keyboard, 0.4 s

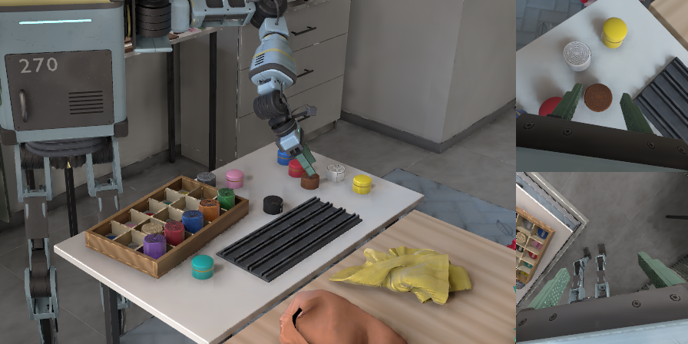R -603 654 1548, 0 100 0, -97 0 -25, 110. L 179 959 1900, 57 82 -4, -7 0 -100, 62. Base. Camera 1025, 2 46 89, 100 -3 0

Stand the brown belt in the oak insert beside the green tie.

L> d1 f8 q1
